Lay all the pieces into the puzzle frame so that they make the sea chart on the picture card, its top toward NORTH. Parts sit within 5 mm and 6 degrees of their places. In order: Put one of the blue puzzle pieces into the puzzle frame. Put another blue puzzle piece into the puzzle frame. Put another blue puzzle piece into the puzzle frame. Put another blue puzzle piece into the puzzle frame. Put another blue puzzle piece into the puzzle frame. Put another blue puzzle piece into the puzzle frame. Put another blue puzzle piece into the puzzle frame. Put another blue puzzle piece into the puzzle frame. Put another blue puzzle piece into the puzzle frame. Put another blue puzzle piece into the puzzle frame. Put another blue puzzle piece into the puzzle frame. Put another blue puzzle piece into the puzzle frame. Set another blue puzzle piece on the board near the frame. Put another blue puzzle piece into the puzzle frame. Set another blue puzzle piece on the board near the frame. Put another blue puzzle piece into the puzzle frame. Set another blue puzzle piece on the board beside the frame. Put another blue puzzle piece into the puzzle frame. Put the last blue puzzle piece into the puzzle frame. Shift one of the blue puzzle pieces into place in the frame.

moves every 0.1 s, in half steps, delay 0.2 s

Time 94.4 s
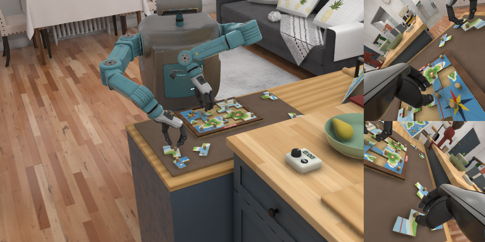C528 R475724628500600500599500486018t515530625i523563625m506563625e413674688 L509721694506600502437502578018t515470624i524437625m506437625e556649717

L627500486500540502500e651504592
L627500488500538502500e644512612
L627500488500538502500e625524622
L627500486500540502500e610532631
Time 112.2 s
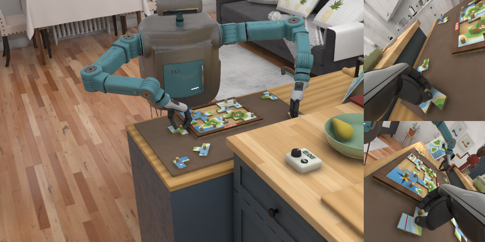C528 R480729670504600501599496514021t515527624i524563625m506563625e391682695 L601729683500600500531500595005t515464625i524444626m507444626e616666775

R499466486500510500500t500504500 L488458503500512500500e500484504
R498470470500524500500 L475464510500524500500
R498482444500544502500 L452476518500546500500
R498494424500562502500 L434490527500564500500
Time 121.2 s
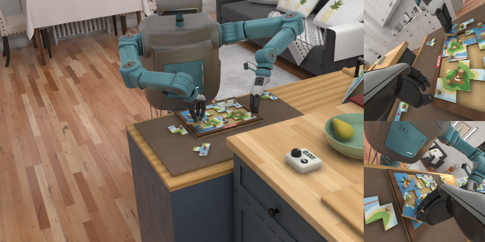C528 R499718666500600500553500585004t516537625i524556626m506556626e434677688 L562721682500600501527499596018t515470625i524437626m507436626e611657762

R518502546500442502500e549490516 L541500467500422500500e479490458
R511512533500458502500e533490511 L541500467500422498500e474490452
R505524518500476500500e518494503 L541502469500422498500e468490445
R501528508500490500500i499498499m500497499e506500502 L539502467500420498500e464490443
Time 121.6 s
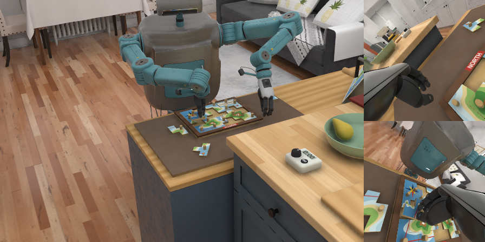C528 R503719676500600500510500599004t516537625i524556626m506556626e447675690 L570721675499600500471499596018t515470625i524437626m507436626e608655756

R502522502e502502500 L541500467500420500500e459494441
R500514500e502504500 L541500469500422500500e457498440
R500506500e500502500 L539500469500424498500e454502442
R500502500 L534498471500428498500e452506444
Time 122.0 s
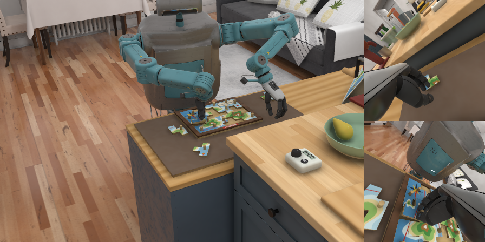C528 R503724677500600500503500600004t516537625i523556625m507556626e449675691 L578721668499600500424499565018t515470625i524437626m507436626e601653744

L530502476500438498500e458512453
L521508484500456500500e469512465
L513512489500474500500
L506514496
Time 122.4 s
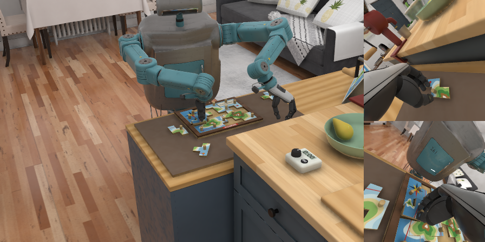C528 R503724677500600500503500600004t516537625i523556625m507556626e449675691 L585721663500600500403500526018t515470625i524437626m507436626e592654733

L502512498
L500508500
hold
hold
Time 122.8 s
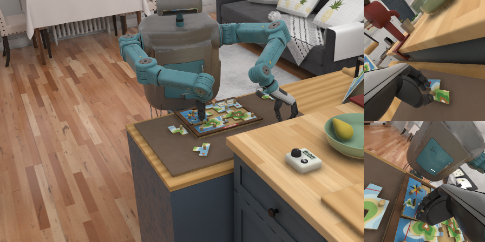C528 R503724677500600500503500600004t516537625i523556625m507556626e449675691 L587724662500600500401500514018t515470625i524437626m507436626e589656731

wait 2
R500490500
R498482502
R488474505
R471472510
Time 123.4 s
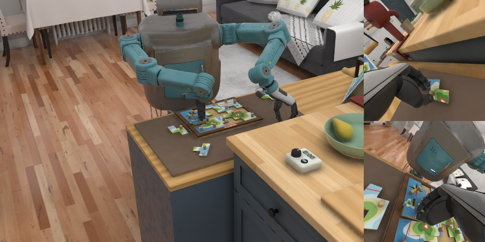C528 R503724677500600500503500600004t516537625i523556625m507556626e449675691 L587724662500600500401500515018t515470625i524437626m507436626e589657731

R443482516502500498500
R420494524504500498500e397502480
R408500527504500498500e389504485
R409500529504500498500e394506494
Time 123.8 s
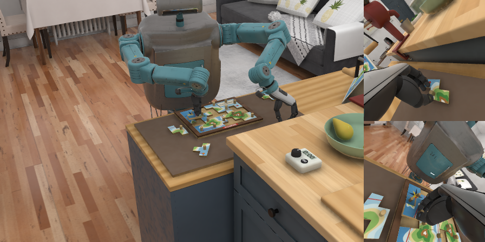C528 R497719679500600500503500600004t516537625i523556625m507556626e439673689 L587724662500600500401500515018t515470625i524437626m507436626e589656731

R416500525e406508503
R426502522506500500500e421508508
R447516516
R469534510
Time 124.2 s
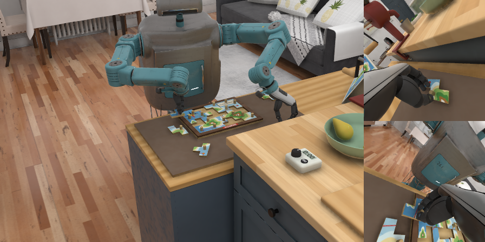C528 R481719685502600501503499600004t516537625i523556625m507556626e417674687 L587724662500600500401500515018t515470625i524437626m507436626e589657731

R488538503
R496532502
R500520500
hold
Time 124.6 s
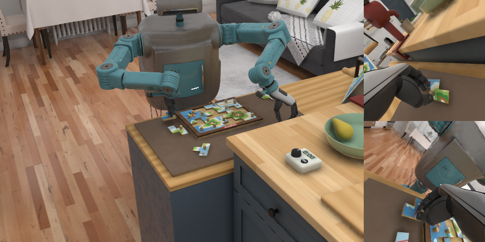C528 R471724688501600504503496600004t516537625i523556625m507556626e409678689 L587724662500600500401500515018t515470625i524437626m507436626e589657731

hold
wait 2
R500502498498500498500
R500504498
R500506498
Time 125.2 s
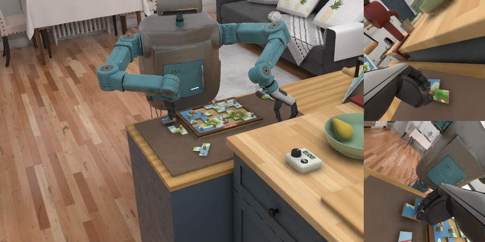C528 R471727688501600504503496600004t516537625i523556625m507556626e409679689 L587724662500600500401500515018t515470625i524437626m507436626e589656731

R500506500
R500508500t499504499i500499500m500496498
R500508500 L500502500
R500508500 L502514498
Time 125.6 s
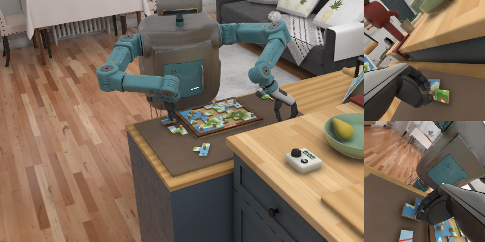C528 R471728687502600503503497600004t516537625i523556625m507556626e409680689 L587724662500600500401500515018t515470625i524437626m507436626e589656731

R500508500 L502524498
R500508500 L502526498
R500506500t499504499m499497499 L502522500t500497500i500504500m500504500
Rt500501500m500499500 L500514500t500495500i500506500m500506500
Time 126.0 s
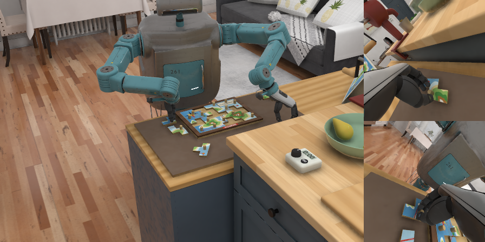C528 R471729687502600503503497600005t516536625i524556626m507556626e409681689 L587727662500600500401500515018t515470625i524437626m507436626e589658730

Rt500499500i500501500m500501500 Lt500495500i500506500m500506500
Rt500499500i500502500m500502500 L500500500t500495500i500506500m500506500
Rt500498500i500503500m500503500 Lt500495500i500506500m500506500
Rt500497500i500503500m500503500 Lt500500499i499506499m500501499
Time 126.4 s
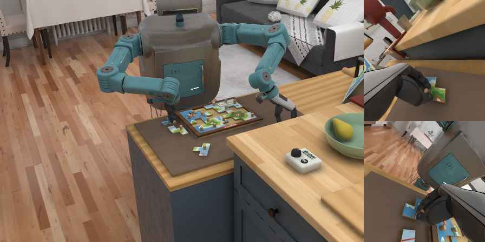C528 R471730687502600503503497600005t516536625i524556626m506556626e409681689 L587730661500600500401500515011t515466625i524441626m507441626e589660730

Rt500494500i500505500m500506500 Lt500496498i499502498m499502498
Rt500493499 Lt500495498i499501499
Rt500493499i500503500m500504499 Li499499499
Rt500498500m500501499 Li499501500
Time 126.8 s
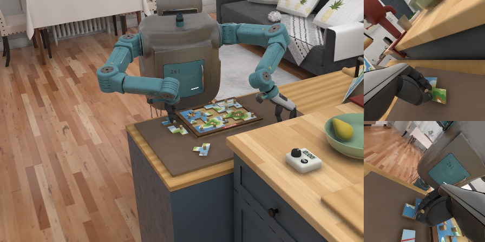C528 R471730687502600503503497600011t515534625i524560625m507560626e409681689 L587730662500600500401500515005t515465624i524446626m507444625e589660730

R500498500t500501500 L500498500
R500490500 L500490500
R500480500 L500482500
R500472500 L500470500
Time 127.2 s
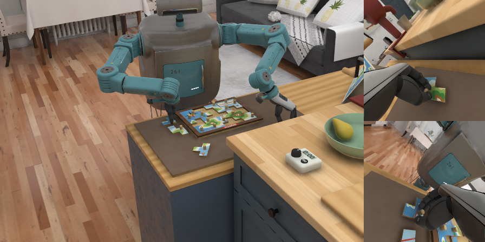C528 R471730687502600503503497600020t515528624i524563625m506564625e409681689 L587730662500600500401500515005t515464624i524444626m506444625e589660730

R500468498e500478498 L498460500
R507468489500510500500 L490458505500510500500
R514472475498524500500 L479464512500526500500e516472523
R526484454498546500500 L460478521500550500500e527470536
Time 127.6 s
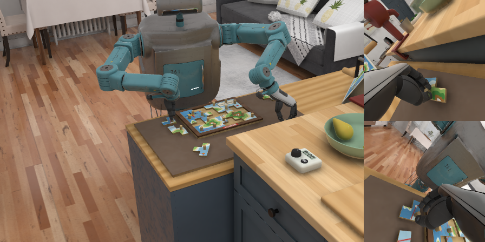C528 R471725687502600503503497600019t516530624i524563625m506563625e409678689 L587724662500600500401500515005t515464624i524445626m506444625e589657731

R537494435500566500500 L443490530500570500500
R542500425500574502500 L435498535500580500500
R542500423500576502500e510494499 L433498535500580500500
R544500425498576500500e508492499 L433498535500580500500
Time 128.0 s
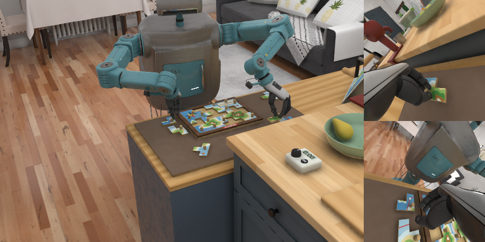C528 R475721680503600501526498596018t516530624i524563625m506563625e410676688 L581719665500600500408500539005t515464624i524445626m506444625e595652737

R544500423498578500500e508494499 L433500535502582502500
R542502423498578502500e510494497 L433502535502582502500
R542502423498576502500e514492497 L435500535500582502500
R544500423498576500500e518490497 L433500535500582502500
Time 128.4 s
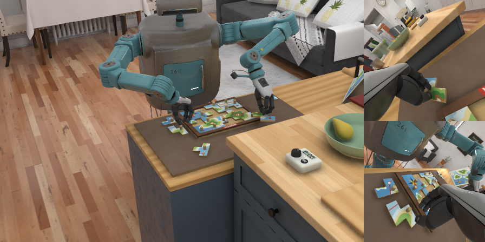C528 R485721662502600500578498563018t515530624i524563625m506563625e413675688 L565719673501600500452500588005t515464624i524445626m506444625e602652747

R544500423500576500500e526488498 L433500535500580502500
R544500421500578500500e532486499 L433500533500580502500
R542500423498576500500e538482497 L435500533502582502500
R540500429498570500500 L435500533502582500500
